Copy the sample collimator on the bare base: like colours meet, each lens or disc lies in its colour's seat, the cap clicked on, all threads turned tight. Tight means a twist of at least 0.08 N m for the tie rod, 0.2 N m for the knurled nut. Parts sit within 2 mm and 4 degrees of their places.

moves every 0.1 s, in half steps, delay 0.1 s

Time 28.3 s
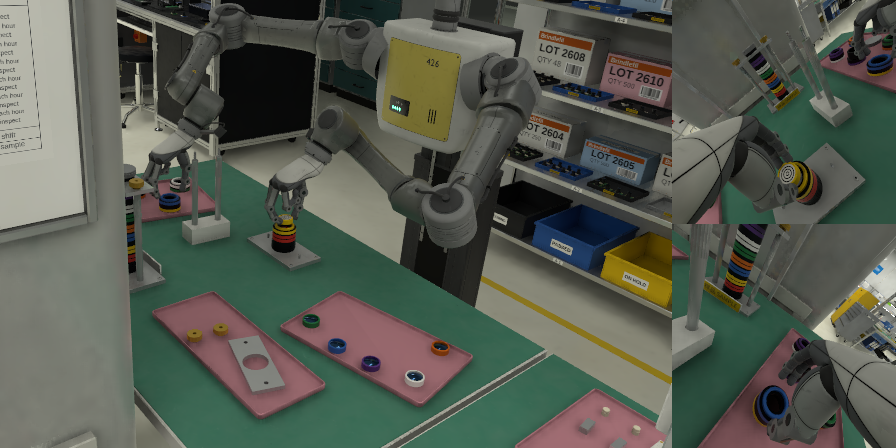C525 R412675650500600500420500440056t513515634i526587635m506587635r489543571e436587745 L488666605500600500582500558027t515472634i526429635m507429635r489453560e572637561

R504530500t500499500r500500501 Lt500486496
R504520500501498502500 Lt500486497
R503508501 Lt500486497
R503502501 Lt500486497
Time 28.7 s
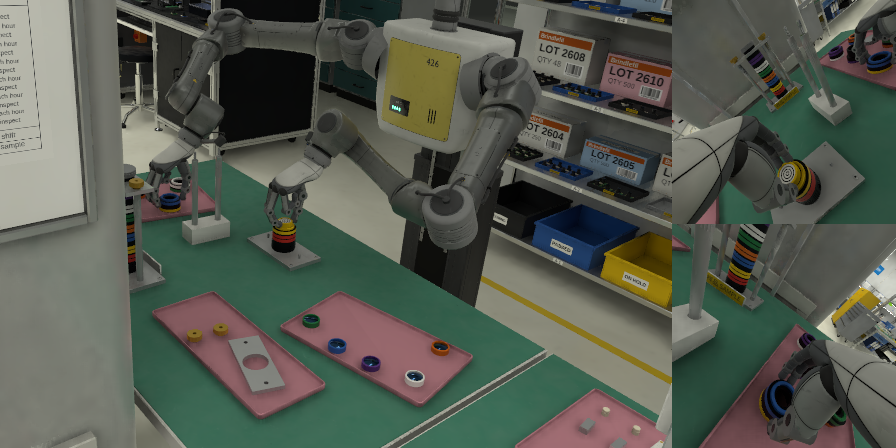C525 R412681650500600500421500439057t513514634i526588636m506587636r489543572e435590744 L487667605500600500582500558027t515472634i526429635m507428635r489453560e572638561

R502500499 Lt500486496
Lt500486496
Lt500486496
Rt501503501i500497500m500496500 Lt500492498i499505499m500503499
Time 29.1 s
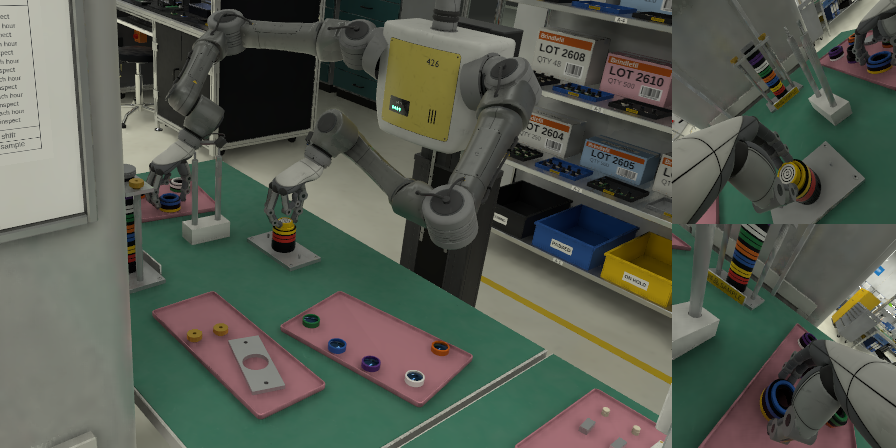C525 R412681650500600500421500439057t513514634i526588636m506587636r489543572e435591744 L488667605500600500582500558027t515472634i526429635m507428635r489453560e572638561

R504498500t501505501i500495500m500494500 L503496501t500499500i500501500m500501500
R504500500t501505500i500495500 Lt500501500i500499500m500499500
Rt500500499i500495500m500499500
Ri500494499 Lt500501500i500499500m500499500
